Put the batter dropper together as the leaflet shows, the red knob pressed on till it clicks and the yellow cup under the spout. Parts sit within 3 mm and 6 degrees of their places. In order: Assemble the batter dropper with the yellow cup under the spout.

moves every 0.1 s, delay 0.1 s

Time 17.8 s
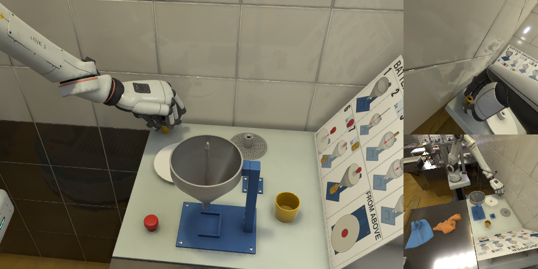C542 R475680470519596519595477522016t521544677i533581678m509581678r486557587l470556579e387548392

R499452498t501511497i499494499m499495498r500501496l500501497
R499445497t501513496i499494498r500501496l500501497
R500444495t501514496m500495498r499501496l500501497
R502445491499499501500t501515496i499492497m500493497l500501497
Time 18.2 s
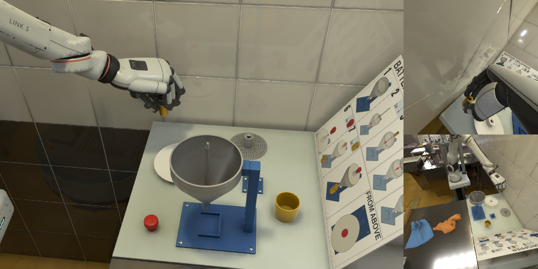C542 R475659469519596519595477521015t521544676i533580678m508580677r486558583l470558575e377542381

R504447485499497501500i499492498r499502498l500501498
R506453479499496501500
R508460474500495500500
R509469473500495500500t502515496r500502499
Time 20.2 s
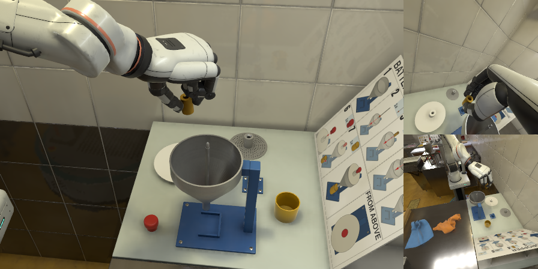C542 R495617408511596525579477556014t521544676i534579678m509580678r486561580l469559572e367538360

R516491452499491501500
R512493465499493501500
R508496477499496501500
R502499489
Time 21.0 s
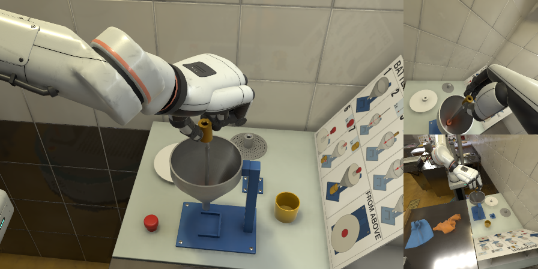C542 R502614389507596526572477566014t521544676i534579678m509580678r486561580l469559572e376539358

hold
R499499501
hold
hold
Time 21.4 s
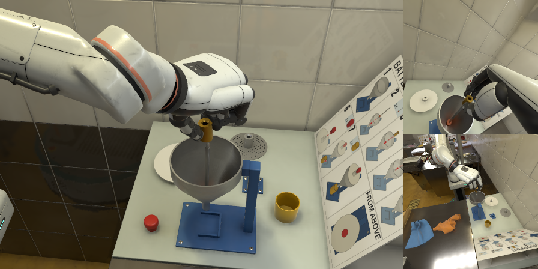C542 R502614389507596525572477566014t521544676i534579678m509580678r486561580l469559572e376539358

hold
R501503500499500502500
R504507501498500503500
R504511502499500503500
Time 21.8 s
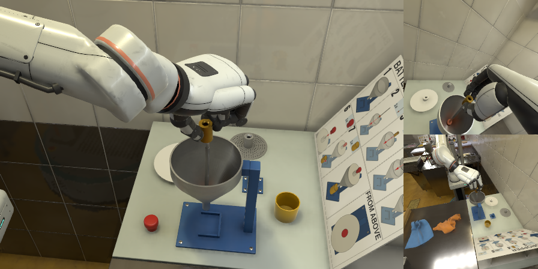C542 R503616390504597524572481566014t521544676i534579678m509580678r486561580l469559572e378539358

R501512501
R499514499
R498515499
R498522500
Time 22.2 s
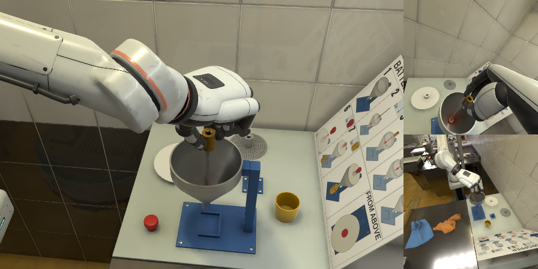C542 R503622390503597524573481566014t521544676i534579678m509580678r486561580l469559572e381540358

R498528500
R498531500t503515496i498492497
R498530500
R498529500
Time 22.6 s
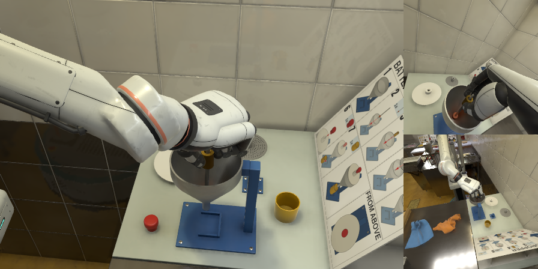C542 R503637390503597524573481566014t522544676i534579678m509580678r486561580l469559572e385541358

R498527500
R498520500
R498513499t501512497i498494498m499496498
R499505499t500504499i499498499m500499499
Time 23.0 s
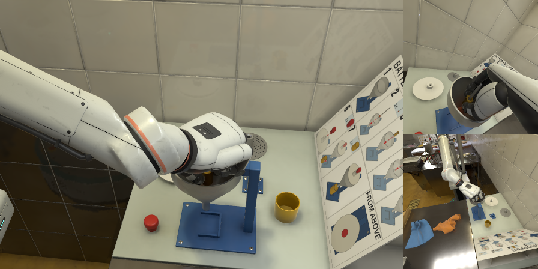C542 R503645390503597524573481566015t522544676i534579678m509580678r486561580l469559572e388542357

Rt500499500i500501500m500501500
Rt500499500
Rt500498500i500502500m500502500
Rt500498500i500502500m500503500
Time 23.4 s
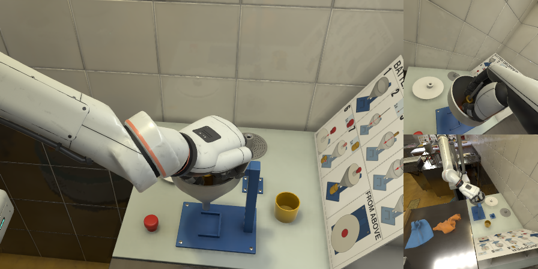C542 R503645390503597524573481566019t522541677i534581678m509582678r486561580l469559572e388542357

Ri500502500
Rt500501500i500506500m500506500r500498506l500500504
Rt500503500r500498505l500498504
Rt500504500r500497509l501497508
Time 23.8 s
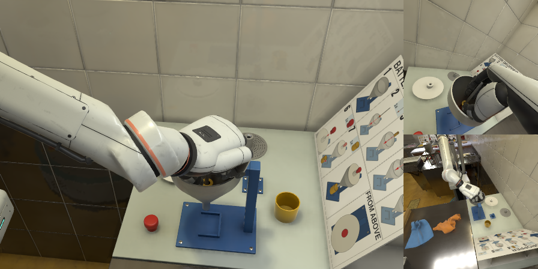C542 R503645390503597524573481566024t522542677i534587678m509588678r486559584l469558576e388542357

Rr500500506l501499505
Rr500500505l500500504
Rr500500503l500500502
R499498500r500500503l500500502
R499491500r500499502l501500502
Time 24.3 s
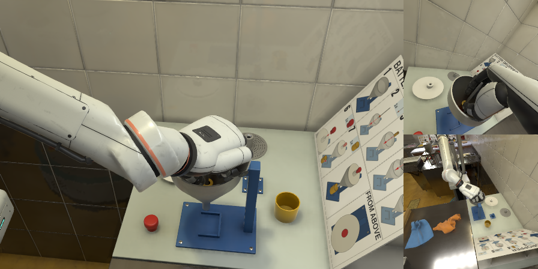C542 R503645390503597524573481566023t522544677i534588678m509588678r486558591l469556582e388542357

R499481500r500499502l501500502
R498466499l501499501
R498454499t499497500i500503500m500503500l501499501
R499447499i500504500m500504500
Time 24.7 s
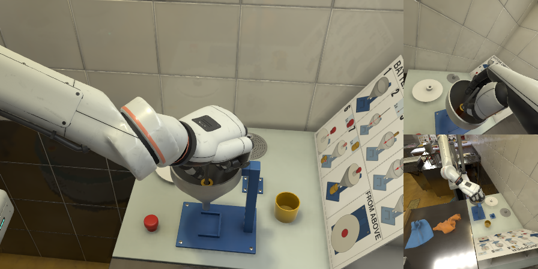C542 R503635390503597524573481566023t522544677i534588678m509588678r486557593l470556584e383540358

R500449502
R506463516499498500500t500499500
R513482531497497500500
R517506540497497499500
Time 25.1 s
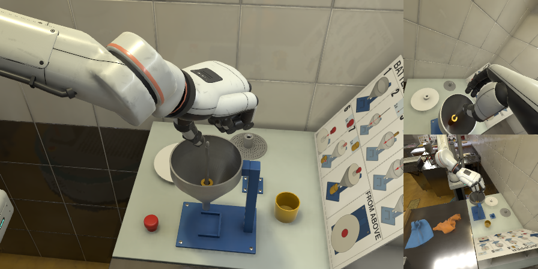C542 R505617395503597523572482567029t521541677i534592678m509592678r486557594l470556584e382540359

R518521542497497498500
R518528542498497498500
R518528542498497498500
R517529542498498498500
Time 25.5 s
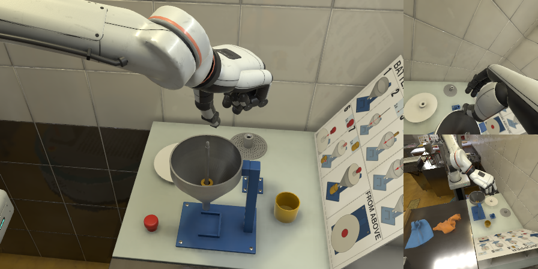C542 R513626413503598518568485572030t521541677i534592678m509592678r486557594l470556584e394544364

R517529542498498497500
R517529542498497497500
R517528541498497497500
R517528541498498497500
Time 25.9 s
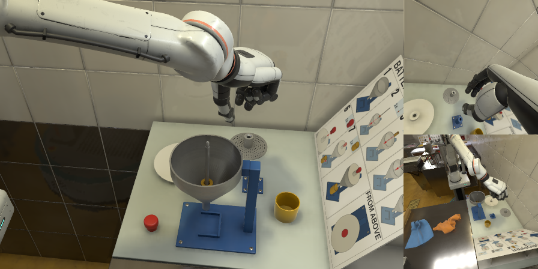C542 R521639431503599513565488575030t521541677i534592678m509592678r486557594l470556584e406551372

R517529541499498497500
R515534537499498498500
R513539532499498498500
R510543524499498497500
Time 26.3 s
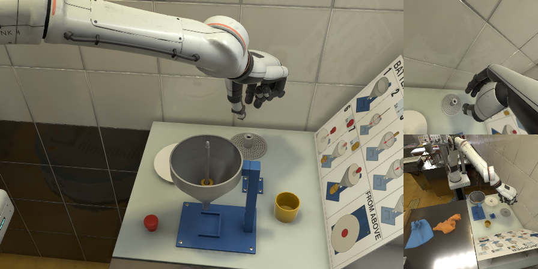C542 R529653447504599509562490578030t521541677i534592678m509592678r486557594l470556584e418562380

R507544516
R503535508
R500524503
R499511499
